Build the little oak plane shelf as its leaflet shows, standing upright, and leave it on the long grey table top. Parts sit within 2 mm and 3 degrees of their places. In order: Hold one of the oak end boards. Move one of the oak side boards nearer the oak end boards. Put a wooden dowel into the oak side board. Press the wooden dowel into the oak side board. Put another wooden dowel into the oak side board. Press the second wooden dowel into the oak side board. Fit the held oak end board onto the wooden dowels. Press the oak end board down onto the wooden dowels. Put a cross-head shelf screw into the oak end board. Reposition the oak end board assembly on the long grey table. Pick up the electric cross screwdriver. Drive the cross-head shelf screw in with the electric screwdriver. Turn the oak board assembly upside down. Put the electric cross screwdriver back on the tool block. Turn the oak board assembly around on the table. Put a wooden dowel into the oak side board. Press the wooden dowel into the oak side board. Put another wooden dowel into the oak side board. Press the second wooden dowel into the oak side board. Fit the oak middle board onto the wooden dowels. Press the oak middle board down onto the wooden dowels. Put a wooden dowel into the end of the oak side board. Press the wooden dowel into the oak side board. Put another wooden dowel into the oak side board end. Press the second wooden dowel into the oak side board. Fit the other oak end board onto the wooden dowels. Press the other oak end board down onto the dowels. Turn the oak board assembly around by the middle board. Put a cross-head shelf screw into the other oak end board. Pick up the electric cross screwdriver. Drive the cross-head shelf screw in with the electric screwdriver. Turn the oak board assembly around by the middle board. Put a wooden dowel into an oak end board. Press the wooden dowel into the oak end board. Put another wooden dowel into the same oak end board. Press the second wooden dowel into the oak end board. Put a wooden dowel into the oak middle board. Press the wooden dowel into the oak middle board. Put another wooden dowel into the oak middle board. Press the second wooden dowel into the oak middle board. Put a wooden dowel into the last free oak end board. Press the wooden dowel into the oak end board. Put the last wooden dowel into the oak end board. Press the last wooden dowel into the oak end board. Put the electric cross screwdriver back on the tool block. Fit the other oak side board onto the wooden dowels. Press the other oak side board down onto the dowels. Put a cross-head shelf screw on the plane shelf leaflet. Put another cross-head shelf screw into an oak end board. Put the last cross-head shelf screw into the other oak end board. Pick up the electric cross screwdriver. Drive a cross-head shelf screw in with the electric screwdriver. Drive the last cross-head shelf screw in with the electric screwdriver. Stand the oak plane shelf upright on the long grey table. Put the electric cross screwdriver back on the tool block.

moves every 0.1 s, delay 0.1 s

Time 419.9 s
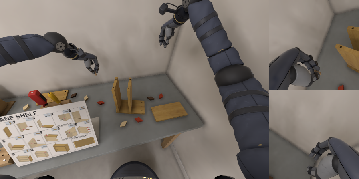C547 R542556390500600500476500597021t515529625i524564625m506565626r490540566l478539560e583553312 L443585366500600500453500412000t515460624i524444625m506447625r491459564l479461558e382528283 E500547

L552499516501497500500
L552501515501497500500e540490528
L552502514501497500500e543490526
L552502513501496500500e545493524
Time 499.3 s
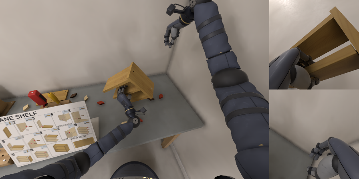C547 R550557392500600500476501597021t515529624i523564626m506565625r490540566l478539560e583557311 L487615361513501599581558489010t509471625i520447624m504443625r487441622l472439609e440630259 E500547

L502499500497500477500t514464485
L502503500497500477500t514466486r501504498
L502507500498500478500i500508497m500506497e511500500
L502511500498501480500t510467484i500512495m500508496e502498506
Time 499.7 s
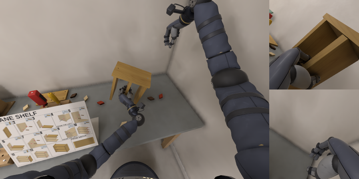C547 R550557392500600500476500597021t515529624i523564626m506565625r490540566l478539560e582557311 L488617361513501599596526487010t515467624i520441625m504441626r487441621l472442609e448631257 E500547

L502513501498501484500t507466483i500518492m501510495e501498505
L502512500498501488500t505465481i500524490m501512494e505500499
L501509500498500492500t506459476i499526488m501515493r501505499e513503488
L500509500498500495500t504457474e521504479
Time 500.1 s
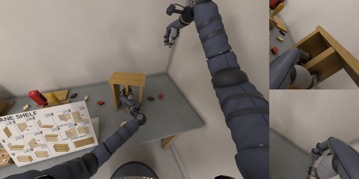C547 R550557392500600500476500597021t515529624i523564626m506565625r490540566l478539560e583557312 L488622362514500599599504486009t521465624i527440626m504441625r488441621l473442608e449631259 E500547

Lt502458474l501501500e516503484
Lt502459475i497523489r500506498
L500508503t502460477i498523490
hold
